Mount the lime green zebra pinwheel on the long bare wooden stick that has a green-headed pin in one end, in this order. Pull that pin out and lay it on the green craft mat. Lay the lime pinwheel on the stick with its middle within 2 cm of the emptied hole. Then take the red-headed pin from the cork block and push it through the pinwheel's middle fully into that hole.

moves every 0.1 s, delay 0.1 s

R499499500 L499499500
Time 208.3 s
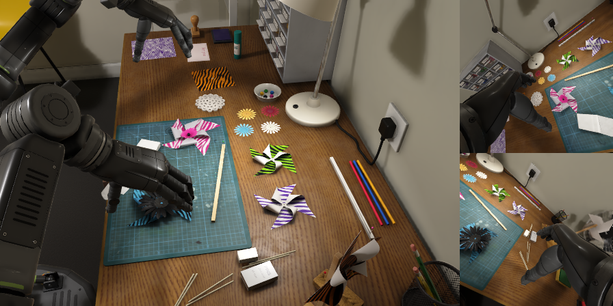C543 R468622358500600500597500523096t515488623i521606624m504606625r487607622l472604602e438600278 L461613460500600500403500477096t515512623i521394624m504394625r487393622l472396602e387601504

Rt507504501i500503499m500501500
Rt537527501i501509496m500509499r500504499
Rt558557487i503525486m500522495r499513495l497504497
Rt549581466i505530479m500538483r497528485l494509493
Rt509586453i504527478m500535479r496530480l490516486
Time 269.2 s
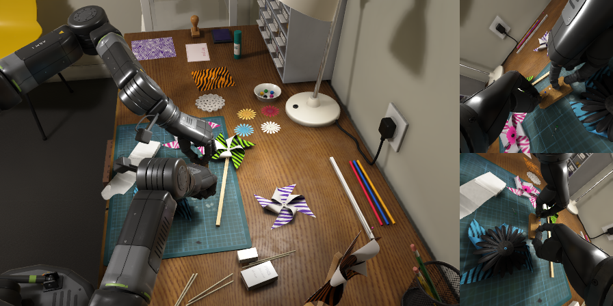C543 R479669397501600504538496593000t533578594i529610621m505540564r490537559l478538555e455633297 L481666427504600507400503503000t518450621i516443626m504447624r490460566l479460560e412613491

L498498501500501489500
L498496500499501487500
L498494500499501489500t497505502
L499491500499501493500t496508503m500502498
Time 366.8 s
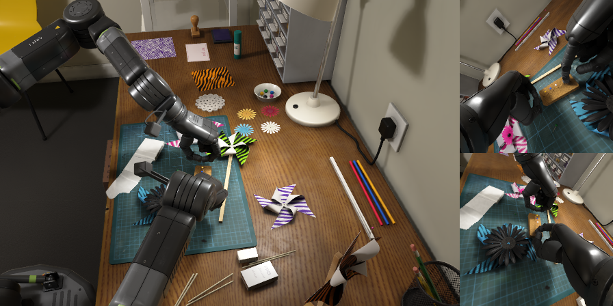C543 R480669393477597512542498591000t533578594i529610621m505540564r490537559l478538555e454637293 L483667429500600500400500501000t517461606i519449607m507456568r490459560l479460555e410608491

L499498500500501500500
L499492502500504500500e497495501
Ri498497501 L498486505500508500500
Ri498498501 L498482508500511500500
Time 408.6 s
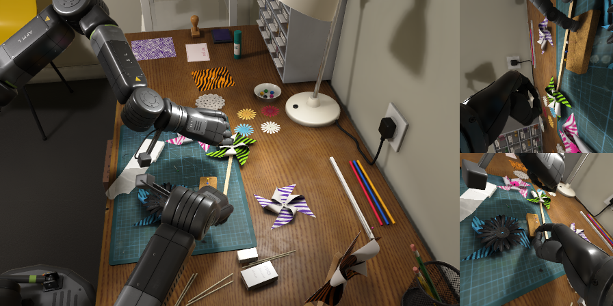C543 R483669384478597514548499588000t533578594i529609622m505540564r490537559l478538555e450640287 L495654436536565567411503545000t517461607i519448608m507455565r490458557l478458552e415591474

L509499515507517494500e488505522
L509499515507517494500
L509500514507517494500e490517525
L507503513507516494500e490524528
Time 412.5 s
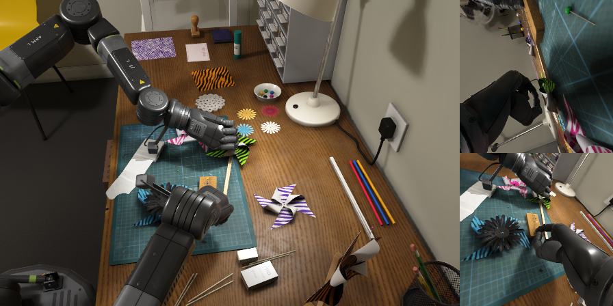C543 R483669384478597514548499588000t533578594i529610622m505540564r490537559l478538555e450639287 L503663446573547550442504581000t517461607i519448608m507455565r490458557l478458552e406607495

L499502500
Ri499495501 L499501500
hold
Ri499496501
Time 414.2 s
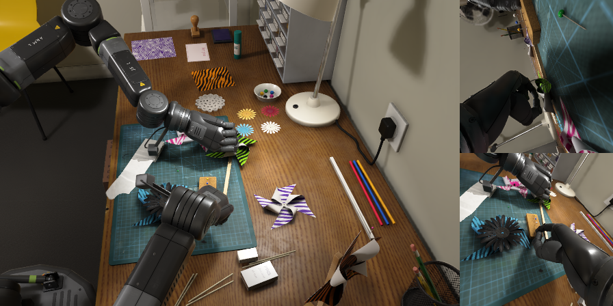C543 R483669384478597514548499588000t533578594i529609622m505540564r490537559l478538555e450639287 L503665445573547550442504581000t517461607i519448608m507455565r490458557l478458552e407608495

Ri499496501
hold
hold
hold
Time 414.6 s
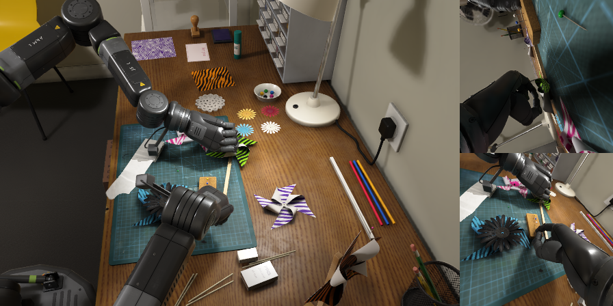C543 R483669384478597514548499588000t533578594i529609621m505540564r490537559l478538555e450639287 L503665445573547550442503581000t517461607i519448608m507455565r490458557l478458552e407608494

Ri498496502
hold
hold
L499500500
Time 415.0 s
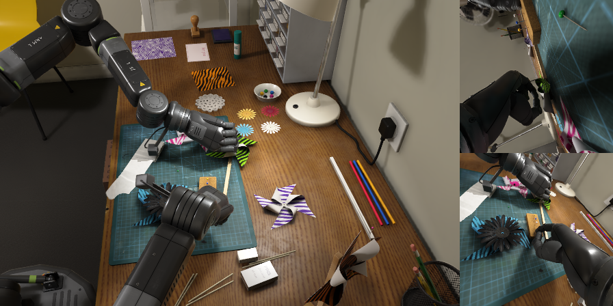C543 R483669384478597514548499588000t533578594i529609622m505540564r490537559l478538555e450639287 L503665445573547550442504581000t517461607i519448608m507455565r490458557l478458552e407608494

Ri499497501
L499500499
hold
L499500500
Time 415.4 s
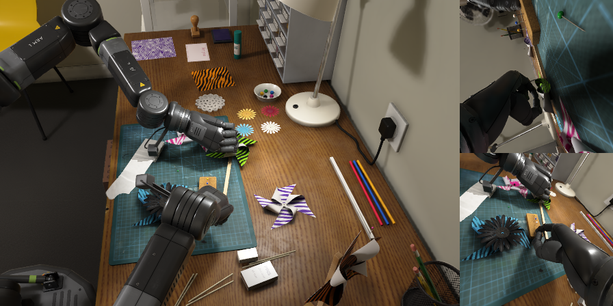C543 R483669384478597514548499588000t533578594i529609622m505540564r490537559l478538555e450639287 L503665445573547550442504581000t517461607i519448608m507455565r490458557l478458552e407609494

hold
hold
Ri498497500 L499499500
hold
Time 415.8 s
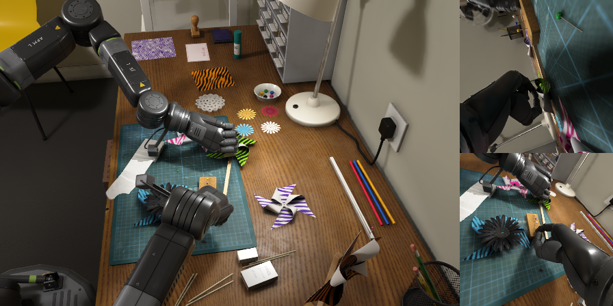C543 R483669384478597514548499588000t533578594i529609622m505540564r490537559l478538555e450639287 L503665445573547550442504581000t517461607i519448608m507455565r490458557l478458552e407609495

hold
Ri498496501
Ri499497501
hold
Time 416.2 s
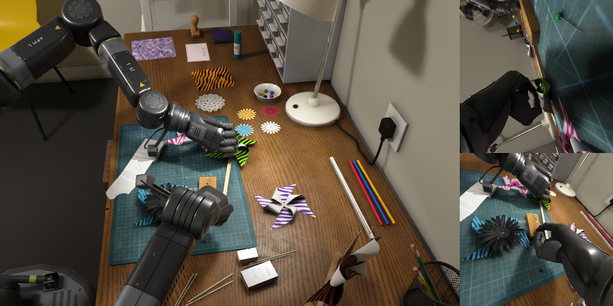C543 R483669384478597514548499588000t533578594i529610621m505540564r490537559l478538555e450640287 L503665445573547550442503581000t517461607i519448608m507455565r490458557l478458552e407609495

Ri499497502
hold
hold
hold
hold
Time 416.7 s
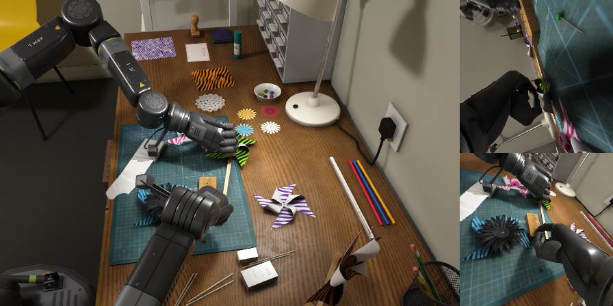C543 R483669384478597514548499588000t533578594i529610621m505540564r490537559l478538555e450639287 L503665445573547550442503581000t517461607i519448608m507455565r490458557l478458552e407609495

hold
hold
L499500500
hold
hold
L499500499
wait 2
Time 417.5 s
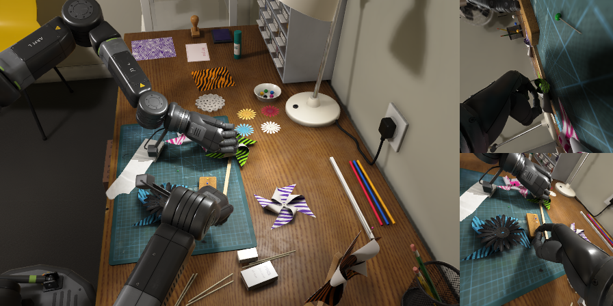C543 R483669384478597514548499588000t533578594i529610621m505540564r490537559l478538555e450639287 L503665445573547550442504581000t517461607i519448608m507455565r490458557l478458552e407609495

hold
hold
hold
hold
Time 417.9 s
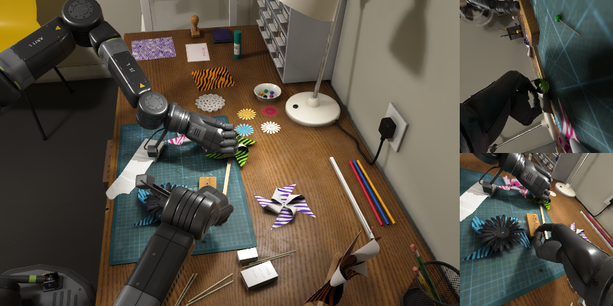C543 R483669384478597514548499588000t533578594i529610621m505540564r490537559l478538555e450640287 L503665445573547550442504581000t517461606i519448608m507455565r490458557l478458552e407609494

hold
hold
L499499501
hold
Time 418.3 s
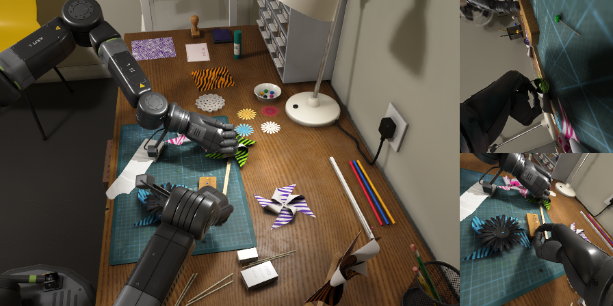C543 R483669384478597514548499588000t533578594i529610621m505540564r490537559l478538555e450640287 L503665445573547550442503581000t517461606i519448608m507455565r490458557l478458552e407609494

hold
R498496500
R499491501
R501486504
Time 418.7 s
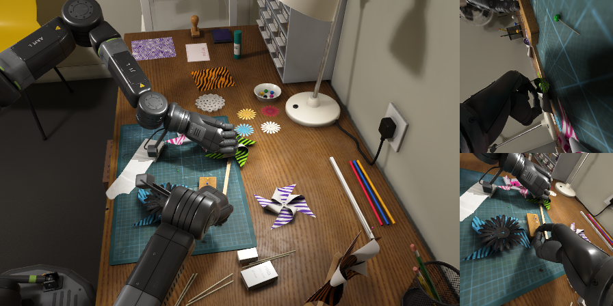C543 R483668384477597513548499588000t533578594i528609622m505540564r490537559l478538555e450639287 L503665445573547550442503581000t517461606i519448608m507455565r490458557l478458552e407609495

R504483510499501500500i500501500
R509486518498501500500i501502499
R513492525497502500500i501502499
R516496530497502500500
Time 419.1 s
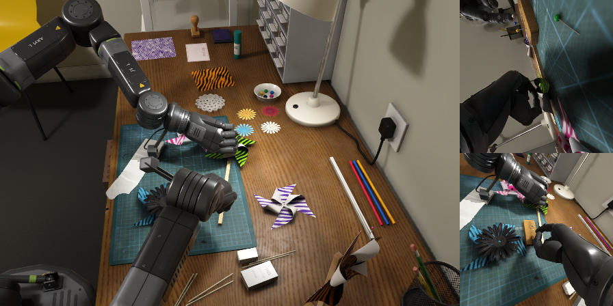C543 R486663389477597511549501587000t533578594i528609622m505540564r490537559l478538555e453637292 L503665445573547550442503581000t517461606i519448608m507455565r490458557l478458552e407609495

R515497530497502501500
R513499526
R510503520499501500500
R506508511
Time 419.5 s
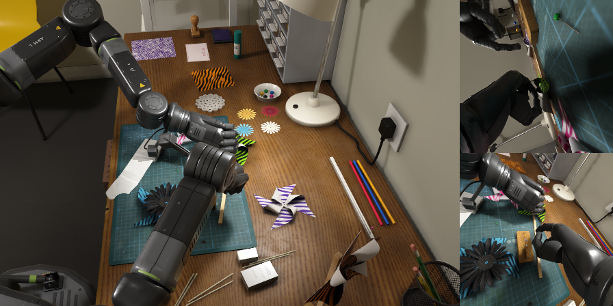C543 R491663400476597508551505586000t533578594i529609621m505540564r490537559l478538555e458634305 L503665445573547550442504581000t517461606i519448608m507455565r490458557l478458552e407609495

R502511504
R500512500
R499509499
R499506499
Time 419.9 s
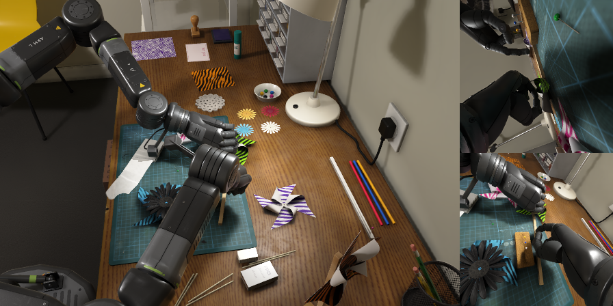C543 R493667402477597508551505586000t533578594i529609621m505540564r490537559l478538555e459636308 L503665445573547550442504581000t517461606i519448608m507455565r490458557l478458552e407609495

R499503499
R499502499
R499502500
R499501500
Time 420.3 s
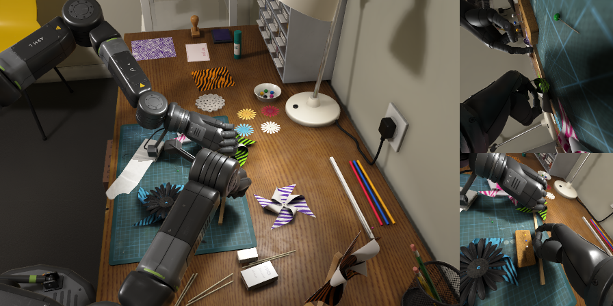C543 R493669402477597508551505586000t533578594i529609621m505540564r490537559l478538555e458637308 L503665445573547550442504581000t517461606i519448608m507455565r490458557l478458552e407609495

hold
hold
hold
hold
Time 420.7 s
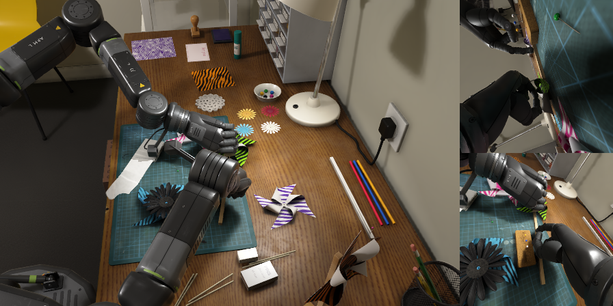C543 R493669402477597509551505586000t533578594i529610621m505540564r490537559l478538555e458637308 L503665445573547550442504581000t517461606i519448608m507455565r490458557l478458552e407609495

R499500499499500500500
hold
Ri499500500
R499500500
L499499499
Ri499499501 L498499499
L497499498
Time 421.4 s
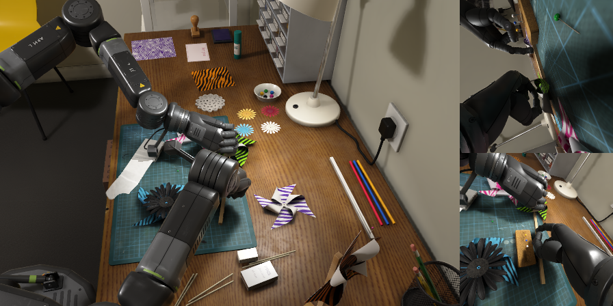C543 R492669402477597508551505586000t533578594i529610621m505540564r490537559l478538555e458637308 L503665445573547550442504581000t517461606i519448608m507455565r490458557l478458552e407609495

Le502497497
L498499499
Ri499500500 L498499499
hold
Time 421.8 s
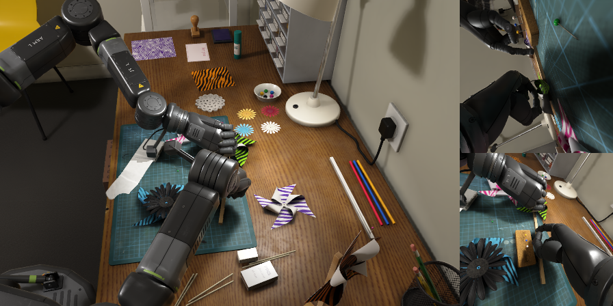C543 R492669402477597509551504586000t533578594i529610622m505540564r490537559l478538555e459638307 L502665445573547550442504581000t517461607i519448608m507455565r490458557l478458552e407608494

hold
hold
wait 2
Lt501498499i501503497
Ri499500500 Lt500499500i500501499
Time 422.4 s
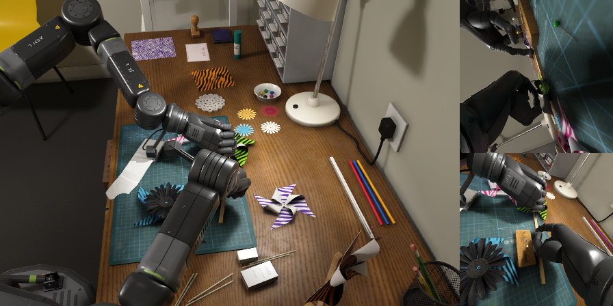C543 R492669402477597509551505586000t533578594i529610621m505540564r490537559l478538555e459638307 L502665445573547550442504581000t517461607i519448608m507455565r490458557l478458552e407608494

L499499500t500501500i500499500
Lt500502500i500499500
Ri499499500 Lt500503500i500498500
Lt500504500i499494500m500500502r500501501l500501501
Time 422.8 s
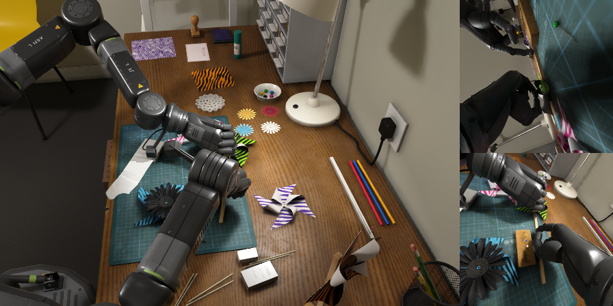C543 R492669402477597508551505586000t533578594i529611621m505540564r490537559l478538555e459638307 L502665445573547550442504581000t517462607i519447608m507455565r490458557l478458552e407608494

Lt500507501i498491500m500501505r500500502l500502504
Ri499498500 Lt501505501i499492500m500501504r500501506l500500503
Lt501502500m500500502l500500503
Ri499497501 Li500499500m500500502r500500504l500500503
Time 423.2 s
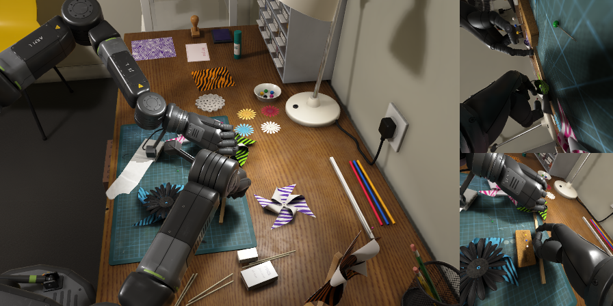C543 R492669402477597508551505586000t533578594i529611621m505540564r490537559l478538555e459638308 L502665445573547550442504581006t517469607i518439608m507456569r490459560l478460555e407608494

Lt500500499m500500505r500500502l500500502
Ri499498501 Lr500500502
Ri499497501 Lm500500502l501500501
L499499500m500500501
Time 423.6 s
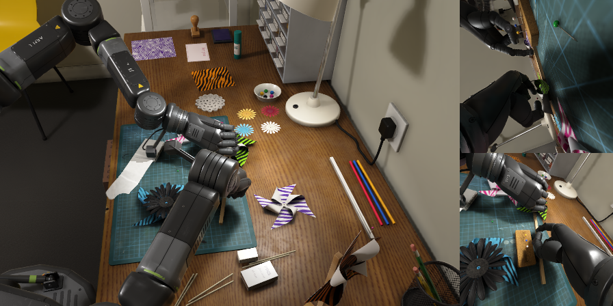C543 R492669402477597508551505586000t533578594i529611621m505540564r490537559l478538555e459638308 L502665445573547550442504581007t518469606i518437608m507456573r490459564l478460558e407608494

Ri499496502 Lr500501501
Ll500501501
hold
Ri500497501
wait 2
L499495500
L499490500
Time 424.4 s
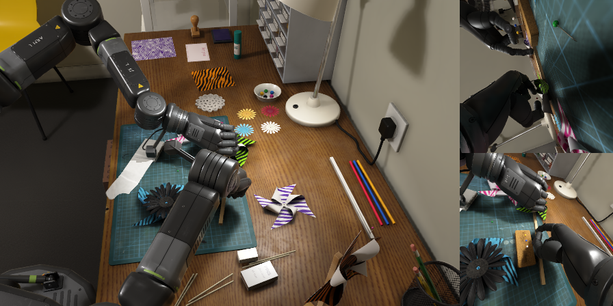C543 R493669402477597509551504586000t533578594i529609621m505540564r490537559l478538555e459638307 L502665445573547550442504581007t518469606i518437608m507456574r490460566l478461559e407608494

L498485500
Ri499498501 L497484500499499501500
L496486501495496505500
L495490503491493509500
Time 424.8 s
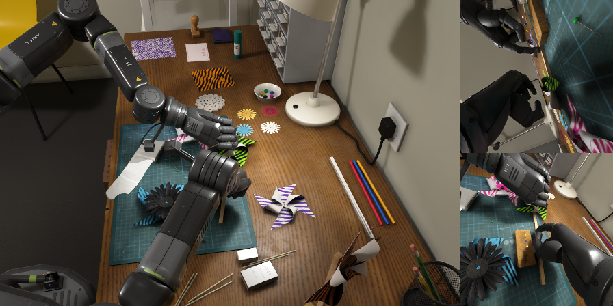C543 R493669402477597509551504586000t533578594i529610621m505540564r490537559l478538555e459638307 L501661445572548550441504581007t518469606i518437608m507456574r490460566l478461559e405605494

L495493503489492511500
L493495504488491511500
L493494504487491511500
L493494505487491512500e496494500
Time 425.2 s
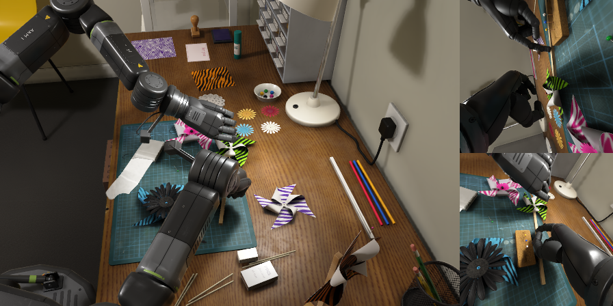C543 R493669402477597509551504586000t533578594i529610622m505540564r490537559l478538555e459638307 L498659446558565549432507573007t518469606i518437608m507456574r490460566l478461559e403599493

L493494504487491512500e496497502
L492495504487491512500
L492495505487491512500
L493495505488491512500
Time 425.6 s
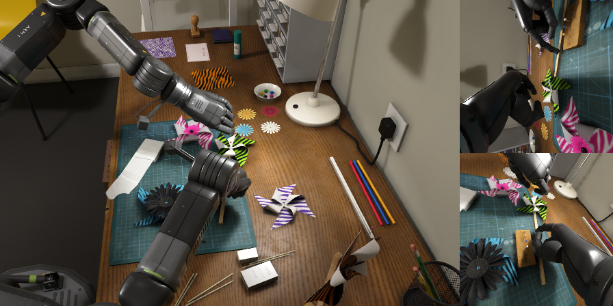C543 R493669402477597509551505586000t533578594i529609622m505540564r490537559l478538555e458637307 L495658448541581541422508562007t518469606i518437608m507456574r490460566l478461559e401597494

L493495505488490512500
Ri500498500 L493495505487491512500
L492496505487491512500
L493496505487491512500
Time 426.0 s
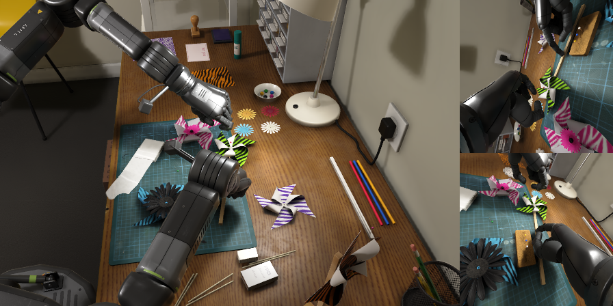C543 R493669402477597509551504586000t533578594i529610621m505540564r490537559l478538555e458637307 L492657450523593530414505551007t518469606i518437608m507456574r490460566l478461559e399596494

Ri499498501 L493496505488491512500
L493496506487491512500e501503501
L493496505487491512500
L495497505488491511500
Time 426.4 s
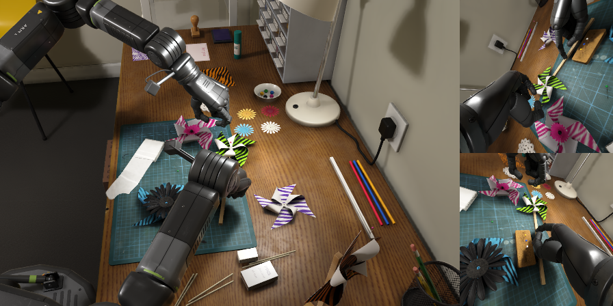C543 R493669402477597509551505586000t533578594i529610621m505540564r490537559l478538555e458637307 L489656451505599514408499539007t518469606i518437608m507456574r490460566l478461559e398597496

L495500503490493509500
L495504503495496505500
L496504501498498502500
Ri499499501 L498503501
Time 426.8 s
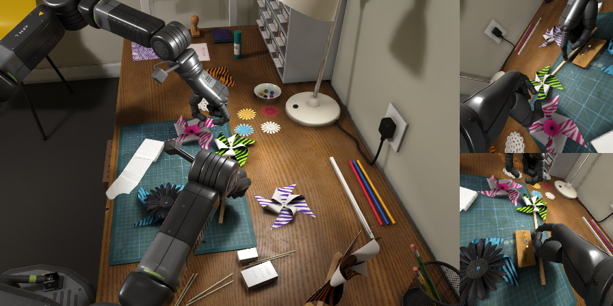C543 R493669402477597509551504586000t533578594i529609621m505540564r490537559l478538555e458637307 L486657452494600503406493532007t518469606i518437608m507456574r490460566l478461559e398599497

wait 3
Ri500499500
hold
Li500499500
Ri500498501 Lt515493503i499491505m499502507r500500502l501500501
Lt536477499i497460510m498486535r500499521l501503506
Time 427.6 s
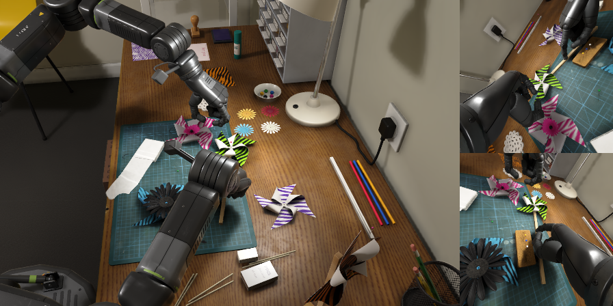C543 R493669402477597509551505586000t533578594i529610621m505540564r490537559l478538555e458637307 L486657452494600502405493532007t518469606i518437608m507456574r490460566l478461559e398599497

Lt545459487i502434498m497440550r496468550l496490533
Lt532448473i509438486m498396521r493416542l486453543
Ri499498500 Lt503448466i509465483m500411494r493400507l479421519
Lt488465477i507488491r497434485l485433496
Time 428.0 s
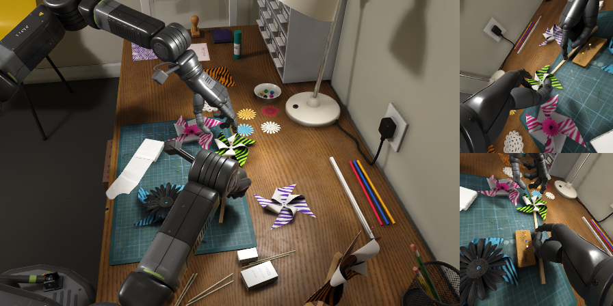C543 R493669402477597509551505586000t533578594i529610621m505540564r490537559l478538555e458637307 L486657452494600502405493532030t567431597i519373610m503398627r486427618l475450595e398599497

Lt495486487i503495495l492468487
Ri499498501 Lt497499502i502502502m500509507r501500500l499493495
Ri499497501 Lt497509511i502513511m500559519r502527515l501510506
Lt488516517i503520516m501600491r505580508l509545512
